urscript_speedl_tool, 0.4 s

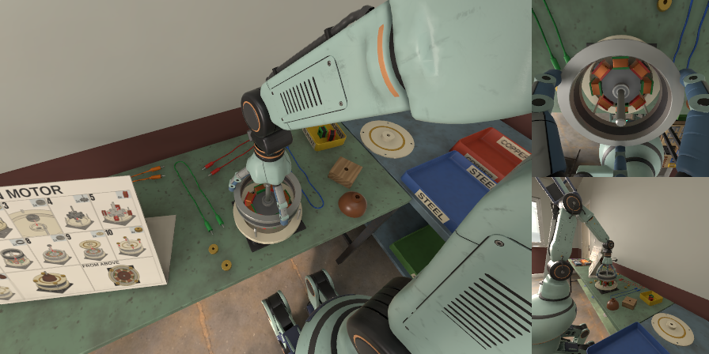R 5 484 296, -1 100 -1, 100 1 -10, 142, tips 0 -89 142, 78 44 142, -77 44 142. Base. Head -25 55. Camera 623, 0 82 57, 100 0 0

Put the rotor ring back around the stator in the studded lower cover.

speedl(in_tool([0.002, 0.001, 0.016, 0.00, 0.00, 0.00]), a=5)
rq_move(0)
set_thumb([0.000, 0.000, 0.000])
set_index([0.000, 0.000, 0.000])
set_middle([0.000, 0.000, 0.000])
set_base([0.000, 0.000, 0.000])
set_head([0.00, 0.00])
